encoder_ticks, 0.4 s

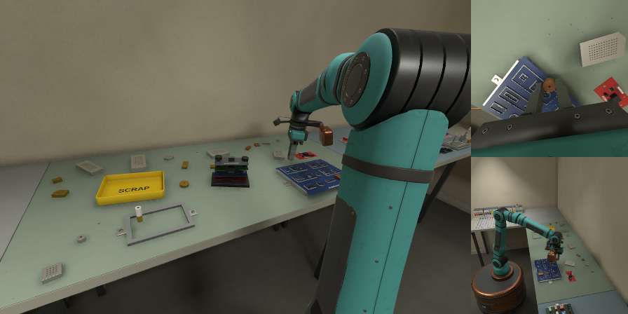R joints 46 9 99 0 71 90, 537 -484 64, 1 0 -100, 70 -72 0, 24. Base. Camera 80 245 436, 67 -60 -44, -64 -77 8
2566,2153,3174,2053,2861,3073,24,0,0,2048

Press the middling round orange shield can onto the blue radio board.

2607,2140,3204,2049,2850,3164,0,0,0,2048
